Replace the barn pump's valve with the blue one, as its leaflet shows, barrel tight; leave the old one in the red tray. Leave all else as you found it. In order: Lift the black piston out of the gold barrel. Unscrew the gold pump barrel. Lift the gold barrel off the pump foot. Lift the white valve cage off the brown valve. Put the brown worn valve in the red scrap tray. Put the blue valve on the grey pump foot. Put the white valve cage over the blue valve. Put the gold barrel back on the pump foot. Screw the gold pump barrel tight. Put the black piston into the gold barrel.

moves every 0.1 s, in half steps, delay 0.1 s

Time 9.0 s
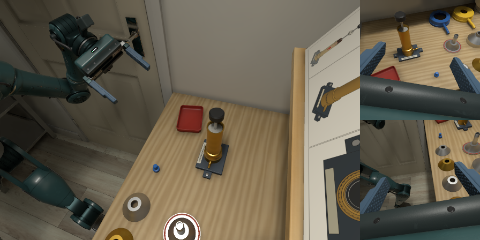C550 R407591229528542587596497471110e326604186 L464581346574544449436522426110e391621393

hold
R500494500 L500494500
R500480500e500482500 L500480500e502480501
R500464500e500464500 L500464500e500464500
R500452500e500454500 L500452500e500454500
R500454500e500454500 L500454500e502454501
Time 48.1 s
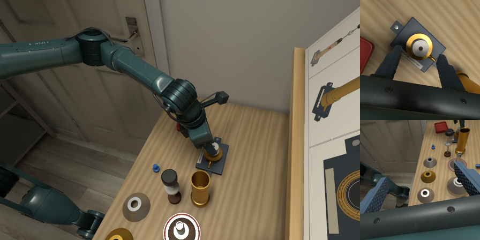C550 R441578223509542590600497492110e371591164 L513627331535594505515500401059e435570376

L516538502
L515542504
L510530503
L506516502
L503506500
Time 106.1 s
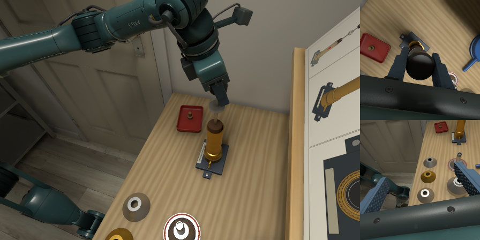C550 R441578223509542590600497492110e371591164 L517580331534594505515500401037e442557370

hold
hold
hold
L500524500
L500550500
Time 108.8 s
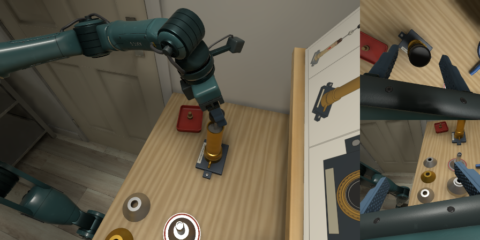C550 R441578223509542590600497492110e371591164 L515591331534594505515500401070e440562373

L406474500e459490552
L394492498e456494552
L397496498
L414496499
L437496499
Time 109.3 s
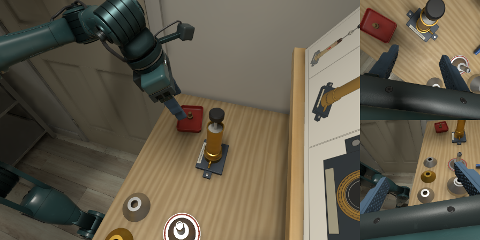C550 R441578223509542590600497492110e371592164 L491585331535594505515500401070e430558385

L464500500
L487502500
hold
hold
hold
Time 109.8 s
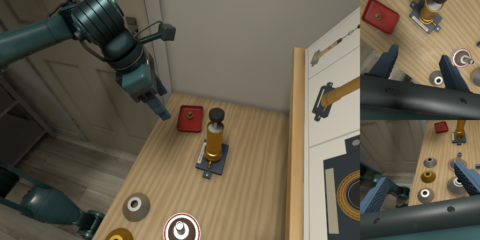C550 R441578223509542590600497492110e371592164 L485584331534594505515500401070e427557388

hold
hold
hold
hold
hold
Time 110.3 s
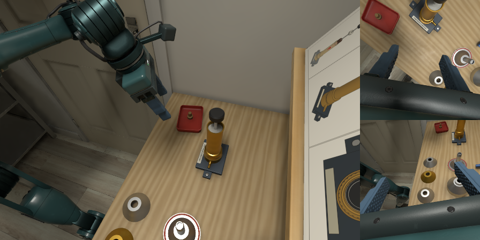C550 R441578223509542590600497492110e371592164 L485584331534594505515500401070e427557388

hold
hold
hold
hold
hold
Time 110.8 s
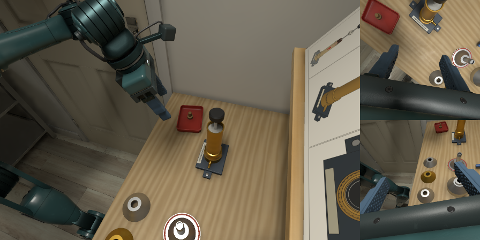C550 R441578223509542590600497492110e371592164 L485584331534594505515500401070e427557388

done
